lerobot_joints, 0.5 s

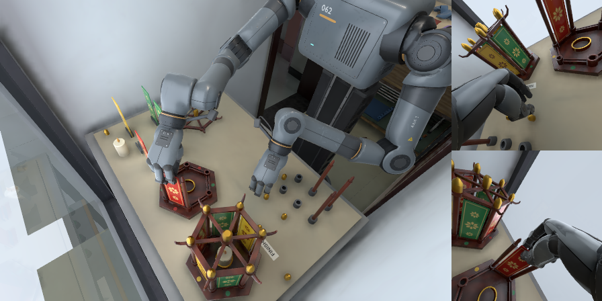R joints 54 13 -32 71 35 -64 9, 726 20 203, 9 8 -99, 83 55 12, 0, tips 16 40 123, 24 54 125, 6 53 124, -13 42 56. L joints 11 24 -42 116 -9 -95 71, 501 131 86, -1 -1 -100, -90 -43 1, 13, tips 17 -32 123, 25 -62 125, 6 -62 125, -13 -40 66. Torso joints 700. Base. Camera 827 353 748, -39 -47 -79, -80 60 4
{"right_j1.pos": 53.7, "right_j2.pos": 12.8, "right_j3.pos": -31.9, "right_j4.pos": 70.7, "right_j5.pos": 35.1, "right_j6.pos": -63.8, "right_j7.pos": 9.2, "right_grip.pos": 0, "right_thumb_x.pos": 16.4, "right_thumb_y.pos": 40.1, "right_thumb_z.pos": 122.8, "right_index_x.pos": 24.1, "right_index_y.pos": 54.1, "right_index_z.pos": 124.5, "right_middle_x.pos": 5.6, "right_middle_y.pos": 53.2, "right_middle_z.pos": 124.3, "right_ring_x.pos": -13.5, "right_ring_y.pos": 42.2, "right_ring_z.pos": 56.4, "left_j1.pos": 11.3, "left_j2.pos": 24.4, "left_j3.pos": -41.8, "left_j4.pos": 115.8, "left_j5.pos": -9.0, "left_j6.pos": -95.5, "left_j7.pos": 71.3, "left_grip.pos": 14, "left_thumb_x.pos": 16.6, "left_thumb_y.pos": -32.1, "left_thumb_z.pos": 123.2, "left_index_x.pos": 24.9, "left_index_y.pos": -62.1, "left_index_z.pos": 124.8, "left_middle_x.pos": 5.6, "left_middle_y.pos": -61.8, "left_middle_z.pos": 124.7, "left_ring_x.pos": -13.1, "left_ring_y.pos": -40.2, "left_ring_z.pos": 66.4, "t1.pos": 700.4, "forward.pos": 0.0, "left.pos": 0.0, "turn_left.pos": 0.0}

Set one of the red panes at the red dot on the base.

{"right_j1.pos": 53.0, "right_j2.pos": 12.5, "right_j3.pos": -32.3, "right_j4.pos": 70.0, "right_j5.pos": 34.8, "right_j6.pos": -62.5, "right_j7.pos": 8.9, "right_grip.pos": 0, "right_thumb_x.pos": 20.5, "right_thumb_y.pos": 63.9, "right_thumb_z.pos": 112.1, "right_index_x.pos": 23.2, "right_index_y.pos": 41.4, "right_index_z.pos": 119.3, "right_middle_x.pos": 5.6, "right_middle_y.pos": 42.4, "right_middle_z.pos": 118.2, "right_ring_x.pos": -13.4, "right_ring_y.pos": 42.2, "right_ring_z.pos": 56.3, "left_j1.pos": 11.3, "left_j2.pos": 24.4, "left_j3.pos": -41.9, "left_j4.pos": 115.8, "left_j5.pos": -9.0, "left_j6.pos": -95.5, "left_j7.pos": 71.3, "left_grip.pos": 14, "left_thumb_x.pos": 16.7, "left_thumb_y.pos": -32.6, "left_thumb_z.pos": 123.2, "left_index_x.pos": 24.5, "left_index_y.pos": -62.1, "left_index_z.pos": 124.8, "left_middle_x.pos": 5.6, "left_middle_y.pos": -61.9, "left_middle_z.pos": 124.7, "left_ring_x.pos": -13.3, "left_ring_y.pos": -40.2, "left_ring_z.pos": 65.8, "t1.pos": 700.4, "forward.pos": 0.0, "left.pos": 0.0, "turn_left.pos": 0.0}
